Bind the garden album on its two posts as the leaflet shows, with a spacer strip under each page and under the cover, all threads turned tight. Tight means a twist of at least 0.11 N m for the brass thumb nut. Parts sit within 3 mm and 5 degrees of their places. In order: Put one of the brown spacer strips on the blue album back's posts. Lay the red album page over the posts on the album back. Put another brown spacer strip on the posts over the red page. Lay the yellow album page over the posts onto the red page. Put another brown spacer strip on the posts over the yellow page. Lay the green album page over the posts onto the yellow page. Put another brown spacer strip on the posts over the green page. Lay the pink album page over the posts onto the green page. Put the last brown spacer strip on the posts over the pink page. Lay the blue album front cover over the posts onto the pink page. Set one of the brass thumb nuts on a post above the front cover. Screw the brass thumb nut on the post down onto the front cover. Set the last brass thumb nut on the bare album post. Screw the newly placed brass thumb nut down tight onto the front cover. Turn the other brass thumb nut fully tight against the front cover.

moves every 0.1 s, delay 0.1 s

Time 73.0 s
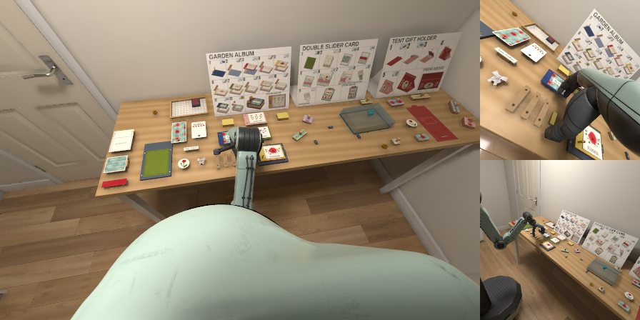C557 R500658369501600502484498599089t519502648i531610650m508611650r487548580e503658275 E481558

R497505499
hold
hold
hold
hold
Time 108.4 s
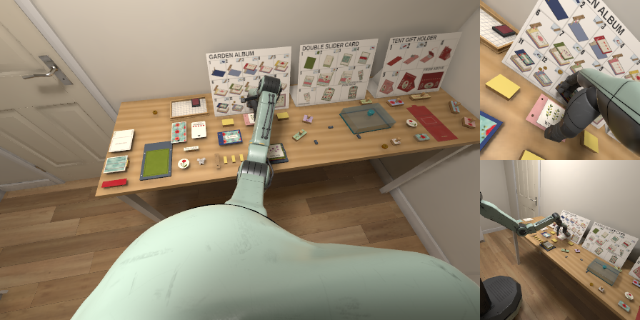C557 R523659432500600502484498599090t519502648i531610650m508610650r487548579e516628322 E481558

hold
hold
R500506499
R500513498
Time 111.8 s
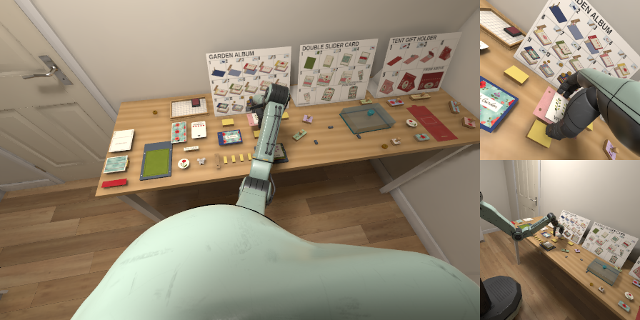C557 R528655414500600503484497599078t520507648i531604650m508605650r487550570e517637312 E481558

R515501451
R515501451
R515501452
R513502455
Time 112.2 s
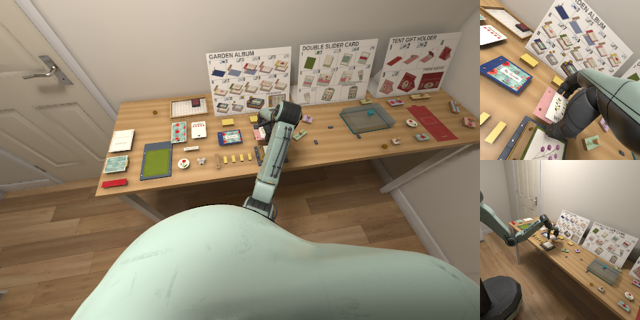C557 R534655392500600503484497599078t520507648i531604650m508605650r487550570e518647297 E481558

R511503461
R509508471499500500500
R506512481
R503512490
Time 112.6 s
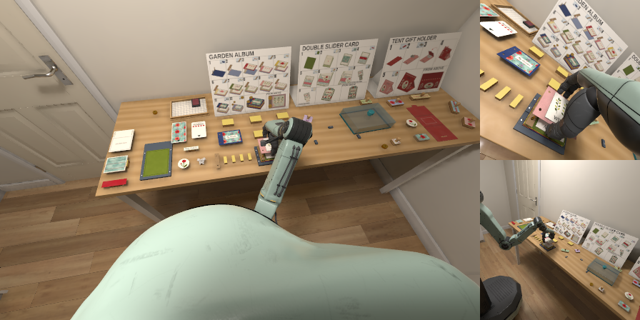C557 R539658377500600503484497599078t520507648i531604650m508605650r487550570e518652286 E481558

R501509497
R500506500
hold
R500500500
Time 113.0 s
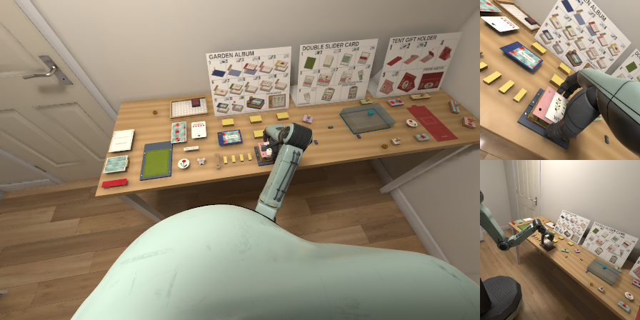C557 R539661375500600502484498599078t520507648i531604650m508605650r487550570e517654282 E481558

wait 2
R500502500
R500503500
R500504500
R500503500
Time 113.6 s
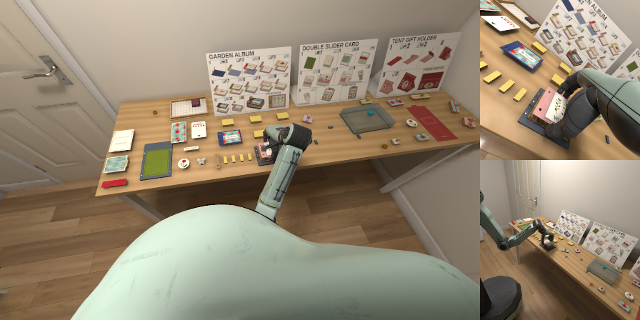C557 R539662375500600502484498599078t520507648i531604650m508605650r487550570e517654282 E481558

R500502501
R500501502
R499500501
R498500499t499507501m499497500
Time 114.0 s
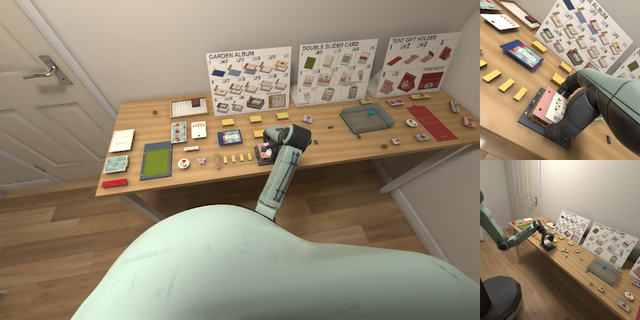C557 R539663376500600502484498599078t520507648i531604650m508605650r487550570e517654282 E481558

R500501498
R502501498
R502500500
R502500501
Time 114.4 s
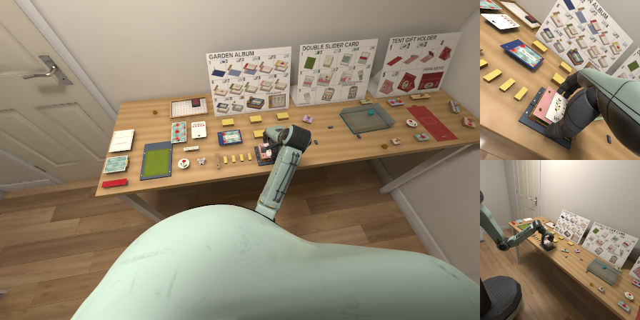C557 R539663375500600502484498599078t519507649i531604650m507605650r487550570e517654281 E481558

R500500502
R499501501
hold
R500501499
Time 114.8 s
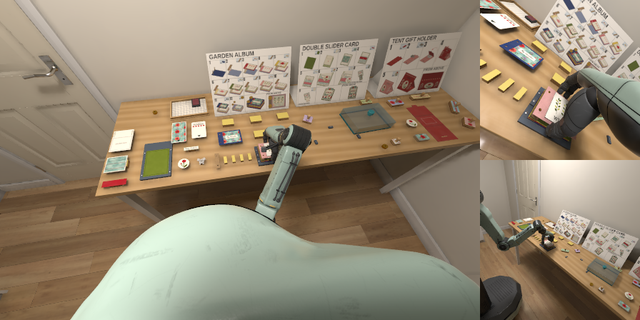C557 R539663376500600502484498599078t519507649i531604650m507604650r487550570e517654281 E481558

hold
hold
hold
R500502500
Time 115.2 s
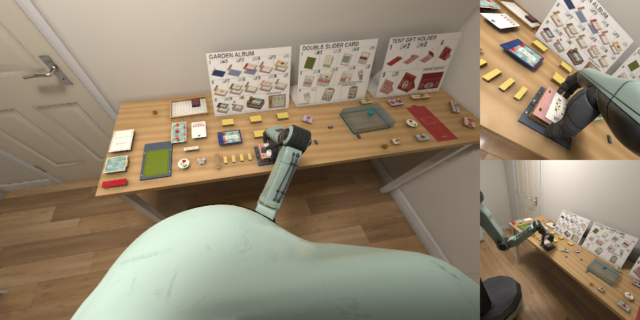C557 R539664376500600502484498599078t519507649i531604650m507604650r487550570e517654281 E481558

R499504500
hold
R499502499
hold
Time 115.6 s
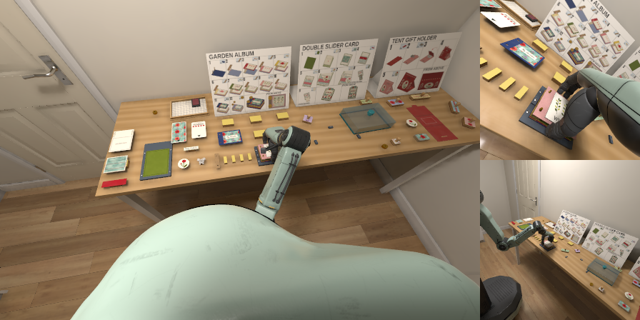C557 R539665376500600502484498599078t519507649i531604650m507604650r487550570e517654281 E481558

R501500499
R502500500
R502501501
R500501502
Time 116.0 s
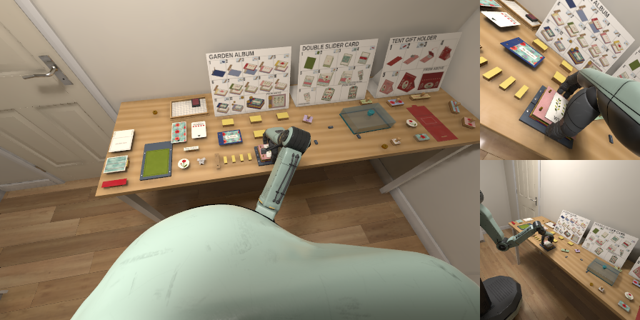C557 R539665375500600502484498599078t519507649i531604650m507604650r487550570e517655280 E481558

R499500502
R498500501
R498500499
R500500498t501507500i500497501
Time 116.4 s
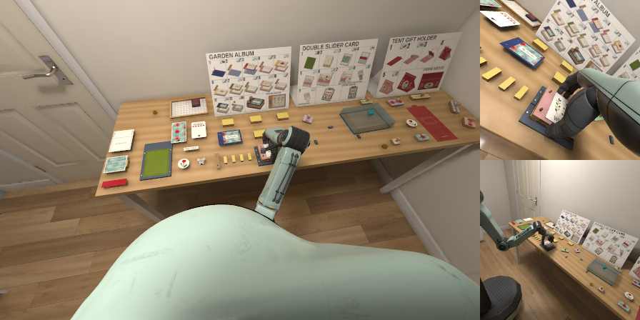C557 R539666376500600502484498599078t519507649i531604650m507604650r487550570e516655280 E481558

R501501498
R501502499
R501503501t501505500i500497500m500498500
R500502501t500502500i500499500m500499500
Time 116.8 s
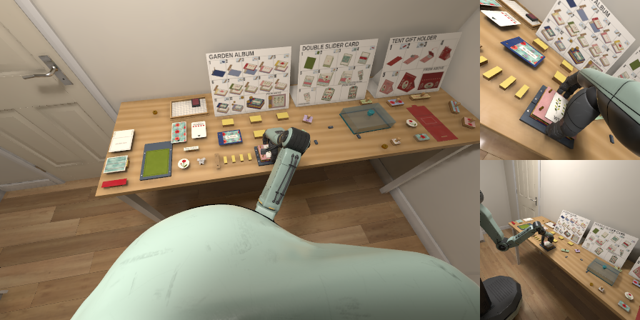C557 R539666375500600502484498599078t519507649i531604650m507605650r487550570e516655280 E481558

Rt499500500i500501500m500501500
Rt499499500
Ri500501500m500501500
Rt500499500i500501500m500501500
Rt500497500i500503500m500503500
Ri500503500m500503500
Ri500503500m500504500r500499502
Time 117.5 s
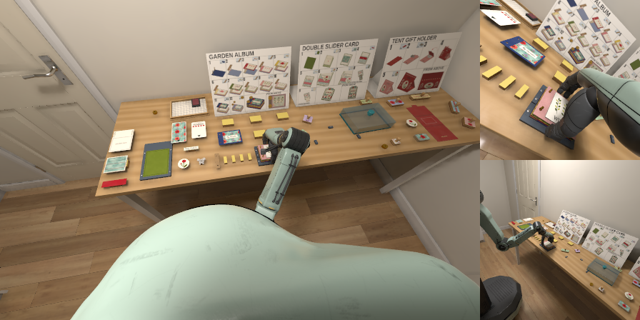C557 R539666376500600502484498599084t519504649i531607650m507607650r487550570e516655280 E481558

Rr500499505
Rr500499506
Rm501500500r500499506
hold
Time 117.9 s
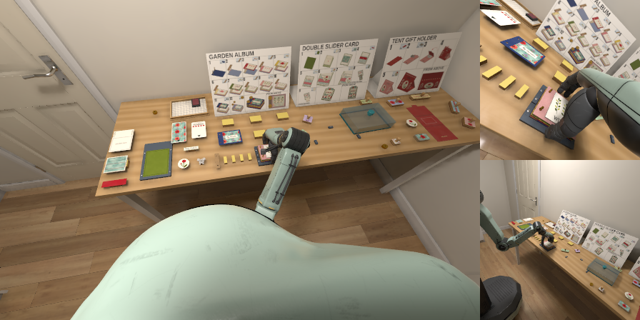C557 R539666376500600502484498599088t519503649i531609650m507610650r487549576e516655280 E481558

Rr500500503
Rt501500500
R500499500
R500494500
R499487500
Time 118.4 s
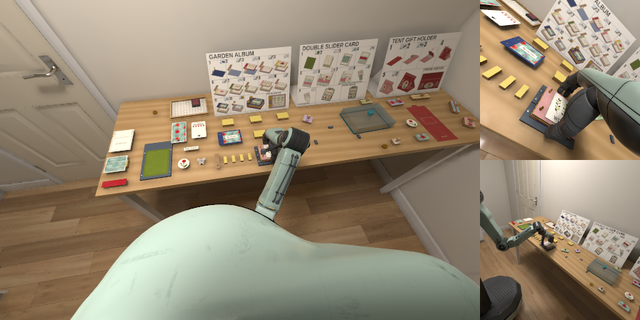C557 R539666376500600502484498599088t519502649i531609650m508610650r487549580e516655280 E481558

R496480499
R490476498
R477483496
R464493494
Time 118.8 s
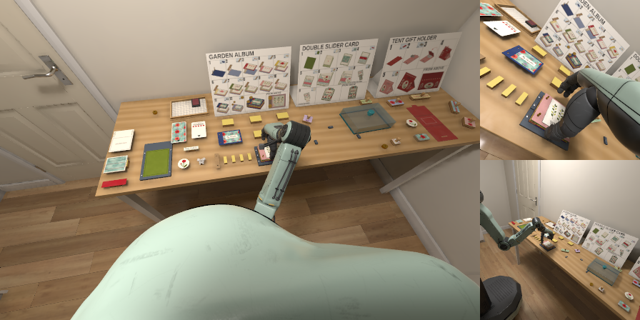C557 R536657375500600503484497599088t520502649i531609650m508610650r487549580e517654283 E481558

R457498493
R453499492
R452500491
R451500492
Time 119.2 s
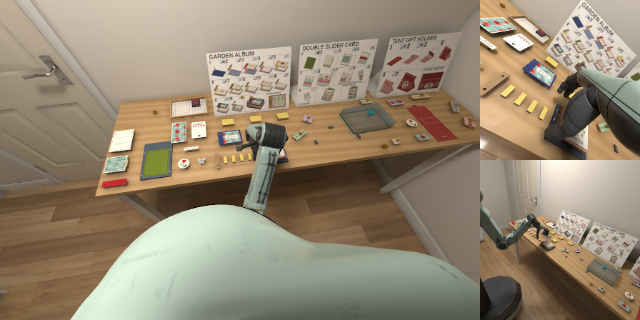C557 R516656372500600503484498599088t520502649i531609650m508610650r487549580e510656279 E481558

R452501492
R452501492500499500500
R454500492
R457501492
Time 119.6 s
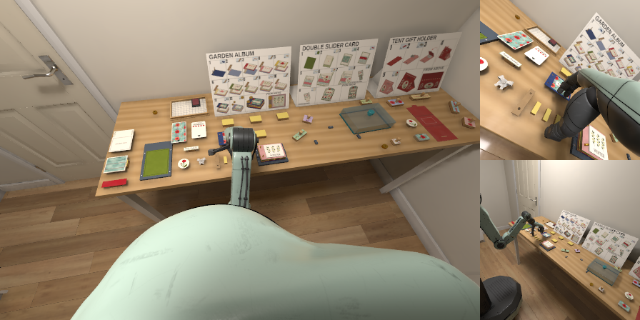C557 R495656368501600503484498599088t520502649i531609650m508610650r487549580e502658275 E481558

R465503494
R474505496
R484506497
R492507498
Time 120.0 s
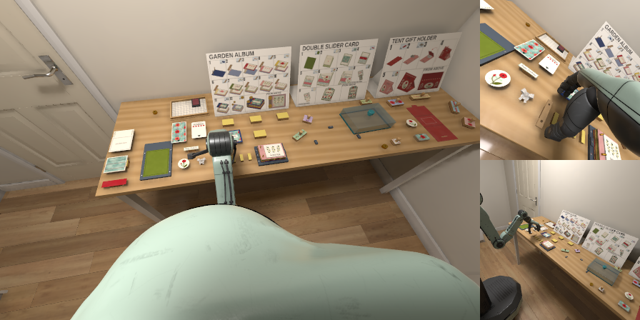C557 R480658366501600503483498599088t520502649i531609650m508610650r487549580e498658272 E481558

hold
hold
hold
hold
hold
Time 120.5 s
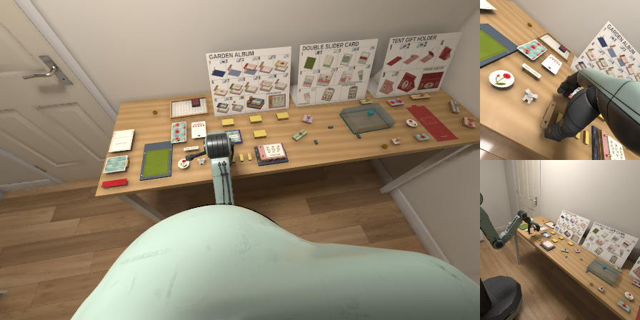C557 R479659365500600502483498599088t520502649i531609650m508610650r487549580e498659270 E481558

R500507500499500501500
R500515501
R500520500
R500521500
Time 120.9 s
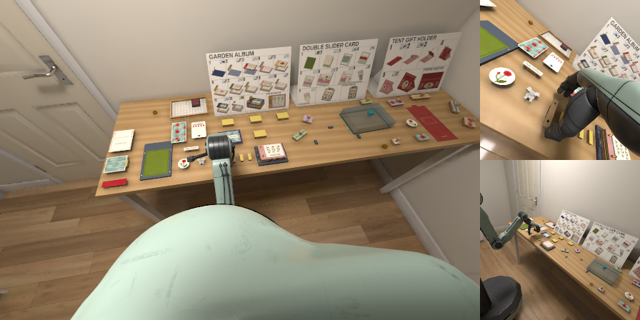C557 R479664365499600502483498599088t520502649i531609650m508610650r487549580e498659269 E481558

R500517500
R500510500
R500505500
hold
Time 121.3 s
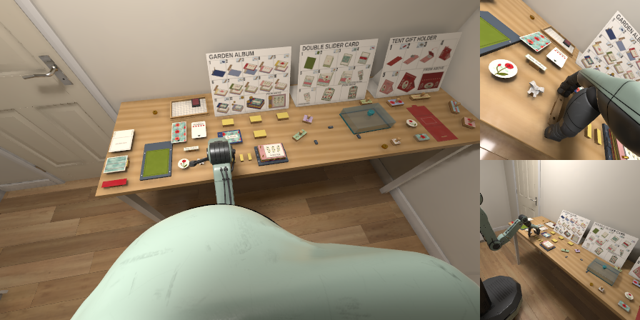C557 R479670365499600501483499599088t520502649i531609650m508610650r487549580e499660264 E481558

hold
Rt500501500m500499500
Rt500504500i500497500m500495500
Rt500508500i500493500m500492500
Rt500510500i500490500m500490500
Rt500499500i500497500m500495500
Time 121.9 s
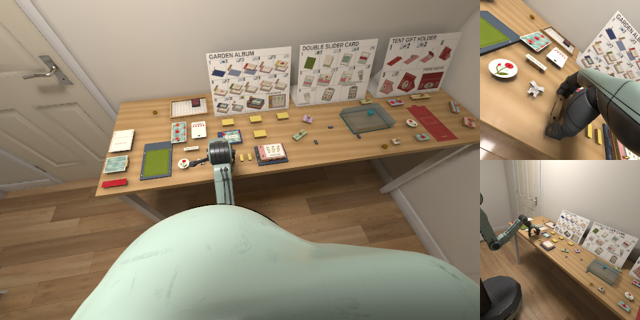C557 R479670365499600502483498599079t520507649i531605650m508605650r487549580e499660264 E481558

Rt500502500i499501500m500500499
Rt500508500i499501500m500499499r500500497
Rt500510500i499500500r500500496
Ri500497500m500496500
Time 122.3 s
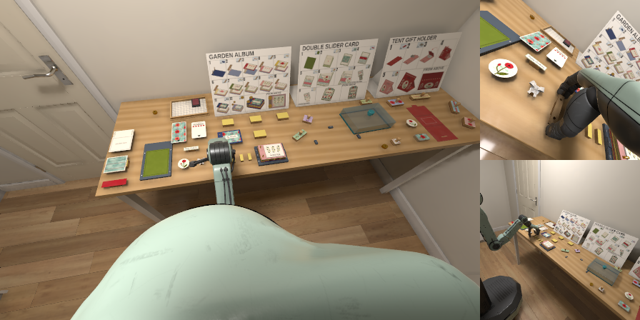C557 R479670365499600502483498599078t520507649i531606650m508605650r487549578e499660264 E481558

Ri500496500m500495500r500500497
Ri500495500m500494500r500500497
Rr500500497
Ri499496500r500500497
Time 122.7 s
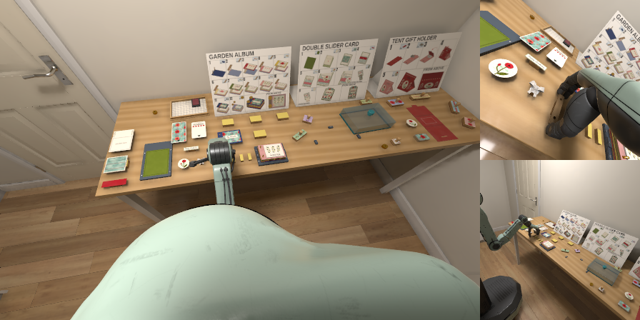C557 R479670365499600502483498599077t520508649i531605650m508604650r487549574e499660264 E481558

Rm500496499r500501497
hold
R500499500i500497500r500501497
R500494500
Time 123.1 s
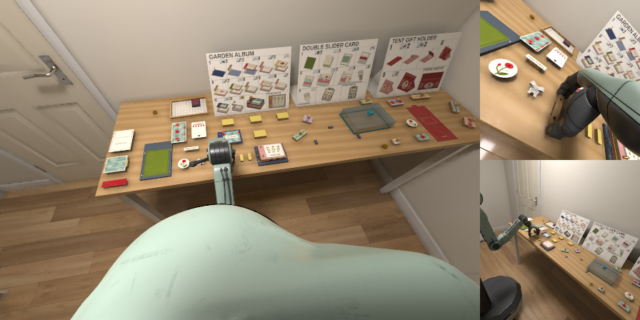C557 R479670365499600502483498599077t519508649i531605650m508604650r487550570e499660264 E481558

R500486500
R504476500m500496500r500502498
R510469501
R524473505
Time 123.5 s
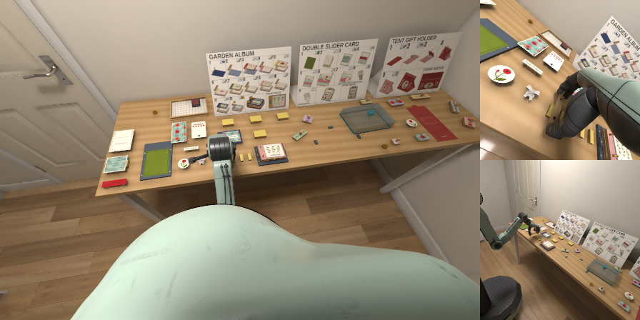C557 R480662365499600502483498599078t519508649i531605650m508604650r487551568e498659267 E481558

R538483507
R548493508
R552498509
R553500508500501499500
